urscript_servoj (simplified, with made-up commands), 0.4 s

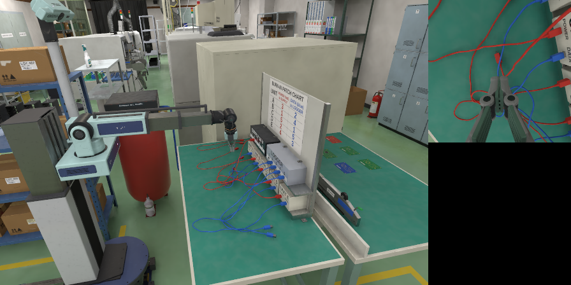R joints 0 89 145 145 8 -83 -73, 821 32 163, 10 15 -98, 95 -31 5, 0. Torso joints 715. Base. Camera 505 -1264 861, 14 89 -44, 98 -18 -4
servoj([0.0016, 1.5473, 0.145, 0.145, 0.1482, -1.4517, -1.2699])
rq_move(255)
set_torso([0.715])
set_base([0.000, 0.000, 0.0000])

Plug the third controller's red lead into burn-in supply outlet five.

servoj([-0.0208, 1.4858, 0.160, 0.160, 0.1058, -1.4833, -1.5234])
